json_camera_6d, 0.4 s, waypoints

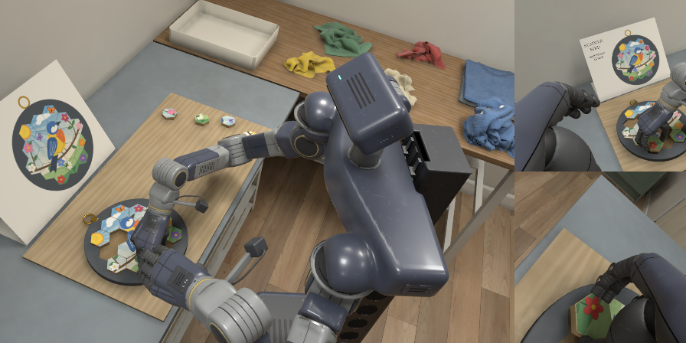R -266 224 1202, -12 67 74, -36 66 -66, 44, tips 15 15 124, 24 74 126, 7 74 126, -10 42 58, -22 41 52. L -134 174 825, -10 21 97, 86 51 -2, 96, tips 15 12 123, 21 -106 124, 4 -106 125, -13 -107 122, -28 -104 102. Base. Camera 1122, 13 -67 -73
{"right": {"position": [-0.266, 0.224, 1.202], "rotation": [0.924, 0.347, -0.161, -0.362, 0.660, -0.658], "gripper": 0.044, "thumb": [0.015, 0.015, 0.124], "index": [0.024, 0.074, 0.126], "middle": [0.007, 0.074, 0.126], "ring": [-0.010, 0.042, 0.058], "little": [-0.022, 0.041, 0.052]}, "left": {"position": [-0.134, 0.174, 0.825], "rotation": [0.502, -0.833, 0.231, 0.859, 0.511, -0.023], "gripper": 0.096, "thumb": [0.015, 0.012, 0.123], "index": [0.021, -0.106, 0.124], "middle": [0.004, -0.106, 0.125], "ring": [-0.013, -0.107, 0.122], "little": [-0.028, -0.104, 0.102]}, "base": [0.000, 0.000, 0.000]}

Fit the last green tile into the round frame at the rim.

{"right": {"position": [-0.268, 0.227, 1.202], "rotation": [0.927, 0.343, -0.152, -0.352, 0.652, -0.671], "gripper": 0.030, "thumb": [0.015, 0.023, 0.124], "index": [0.024, 0.071, 0.125], "middle": [0.006, 0.071, 0.124], "ring": [-0.010, 0.042, 0.058], "little": [-0.021, 0.040, 0.053]}, "left": {"position": [-0.134, 0.174, 0.825], "rotation": [0.502, -0.833, 0.232, 0.859, 0.511, -0.024], "gripper": 0.096, "thumb": [0.015, 0.012, 0.123], "index": [0.021, -0.106, 0.124], "middle": [0.004, -0.106, 0.125], "ring": [-0.013, -0.107, 0.122], "little": [-0.028, -0.104, 0.102]}, "base": [0.000, 0.000, 0.000]}
